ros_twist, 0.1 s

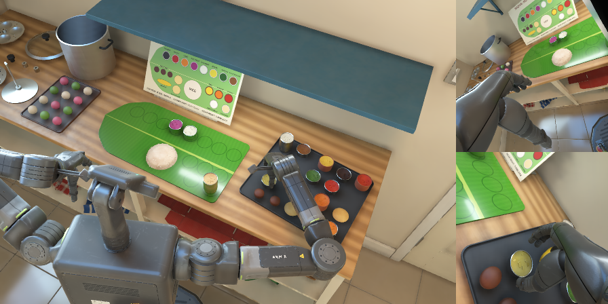R 487 -395 71, 1 1 -100, 98 18 1, 68, tips 15 5 125, 24 88 125, 7 89 125, -10 40 66, -22 39 59. L 224 157 324, 0 0 -100, -100 0 0, 96, tips 15 12 123, 21 -106 124, 4 -106 125, -13 -107 122, -28 -104 102. Base. Camera -357 -304 1307, 60 5 -80, 11 -99 3

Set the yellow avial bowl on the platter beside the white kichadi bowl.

right_twist: {linear: {x: 0.001, y: -0.006, z: -0.001}, angular: {x: 0.00, y: 0.00, z: 0.00}}
right_gripper: {position: 0.068}
right_thumb: {thumb_x: 0.000, thumb_y: 0.000, thumb_z: 0.000}
right_index: {index_x: 0.000, index_y: 0.000, index_z: 0.000}
right_middle: {middle_x: 0.000, middle_y: 0.000, middle_z: 0.000}
right_ring: {ring_x: 0.000, ring_y: 0.000, ring_z: 0.000}
right_little: {little_x: 0.000, little_y: 0.000, little_z: 0.000}
left_twist: {linear: {x: 0.000, y: 0.000, z: 0.000}, angular: {x: 0.00, y: 0.00, z: 0.00}}
left_gripper: {position: 0.096}
left_thumb: {thumb_x: 0.000, thumb_y: 0.000, thumb_z: 0.000}
left_index: {index_x: 0.000, index_y: 0.000, index_z: 0.000}
left_middle: {middle_x: 0.000, middle_y: 0.000, middle_z: 0.000}
left_ring: {ring_x: 0.000, ring_y: 0.000, ring_z: 0.000}
left_little: {little_x: 0.000, little_y: 0.000, little_z: 0.000}
cmd_vel: {linear: {x: 0.000, y: 0.000}, angular: {z: 0.00}}
